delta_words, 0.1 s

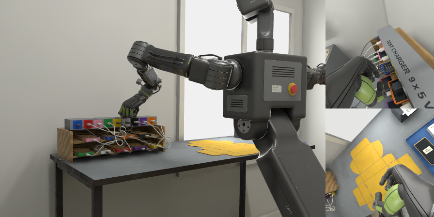R 527 38 1806, -77 42 -48, 1 77 64, 8, tips 17 30 107, 18 64 108, 6 44 74, -10 40 66, -21 39 59. L -169 126 1520, -18 95 26, 79 -2 62, 2, tips 18 -34 104, 18 -60 105, 6 -43 72, -10 -40 65, -21 -39 58. Base. Camera 303, 0 5 100, 100 -1 0

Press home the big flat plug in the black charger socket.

R right 0 open 1t500500500i500500500m500500500r500500500l500500500 L right 32 away 23 tipaway 4 cw 3 tipleft 5 open 8t500506502i499495502m500500502r500500501l500500501 B500500500
